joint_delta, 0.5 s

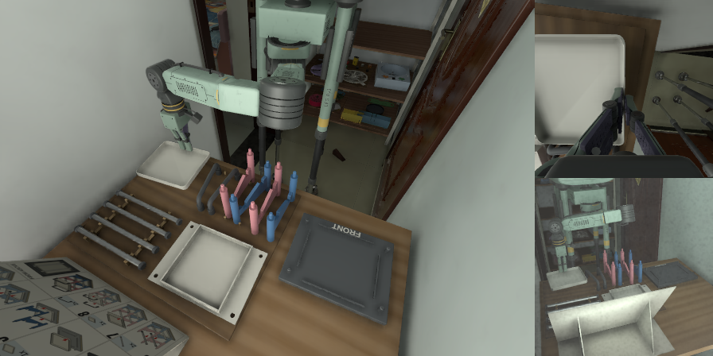R joints -20 105 87 126 -104 -84 -16, 496 -271 87, 0 0 -100, -100 0 0, 2. Torso joints 608. Base. Camera 1006 213 643, -62 -23 -75, -34 94 0

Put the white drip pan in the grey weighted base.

R350530343511383405599498 B500500500
